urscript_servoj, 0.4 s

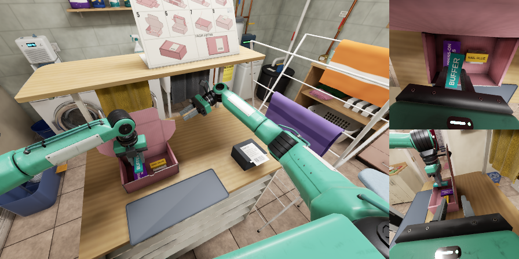R joints 59 29 -46 63 122 -85 -76, 703 -131 202, -17 92 -34, 98 17 -4, 36. L joints 74 31 -82 101 77 -92 71, 569 103 108, -1 0 -100, 5 -100 0, 31. Torso joints 689. Base. Camera 137 -23 636, 71 -20 -67, -27 -96 0
servoj([1.0339, 0.5091, -0.8054, 1.0940, 2.1266, -1.4752, -1.3252]) # right
rq_move(173) # right
servoj([1.2985, 0.5434, -1.4239, 1.7570, 1.3460, -1.6143, 1.2443]) # left
rq_move(183) # left
set_torso([0.689])
set_base([0.000, 0.000, 0.0000])

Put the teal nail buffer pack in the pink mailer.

servoj([1.2048, 0.5486, -1.4531, 1.6843, 1.2498, -1.5260, 1.2853]) # left
rq_move(188) # left
set_base([0.000, 0.000, -0.0001])
